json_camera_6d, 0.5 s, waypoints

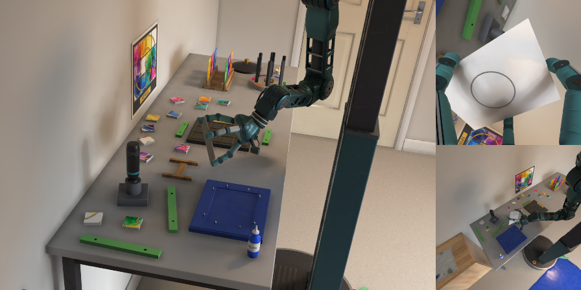R -27 -20 1588, -95 27 -11, -21 -89 -41, 138, tips 0 -86 151, 60 35 154, -66 38 152. Base. Camera 916, 8 -88 -48
{"arm": {"position": [-0.027, -0.020, 1.588], "rotation": [0.212, 0.366, -0.906, -0.208, -0.889, -0.408], "gripper": 0.138, "thumb": [0.000, -0.086, 0.151], "index": [0.060, 0.035, 0.154], "middle": [-0.066, 0.038, 0.152]}, "base": [0.000, 0.000, 0.000]}

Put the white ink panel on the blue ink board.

{"arm": {"position": [-0.010, -0.008, 1.566], "rotation": [0.644, 0.608, -0.465, 0.024, -0.624, -0.781], "gripper": 0.123, "thumb": [-0.003, -0.071, 0.155], "index": [0.055, 0.028, 0.155], "middle": [-0.047, 0.018, 0.155]}, "base": [0.000, 0.000, 0.000]}
